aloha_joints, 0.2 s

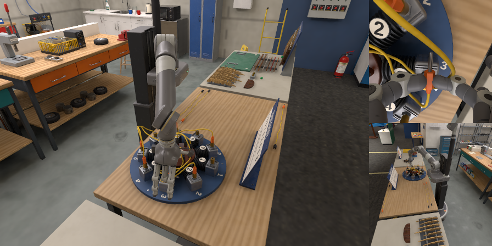R joints 68 65 -2 55 -18 71 -4, 319 -683 951, 0 0 -100, 7 -100 0, 7, tips 0 -18 157, 30 95 176, 0 13 160, -30 95 176. Torso joints 869. Base. Camera 571 -1275 1644, -25 79 -56, 96 29 0
[1.191, 1.126, -0.036, 0.955, -0.307, 1.243, -0.065, 0.05, 0.000, -0.018, 0.157, 0.030, 0.095, 0.176, 0.000, 0.013, 0.160, -0.030, 0.095, 0.176, 0.869, 0.000, 0.000, 0.000]

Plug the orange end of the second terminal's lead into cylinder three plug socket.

[1.194, 1.140, -0.034, 0.952, -0.301, 1.227, -0.062, 0.00, 0.000, -0.012, 0.155, 0.030, 0.096, 0.176, 0.000, 0.003, 0.155, -0.030, 0.096, 0.175, 0.868, 0.000, 0.000, 0.000]
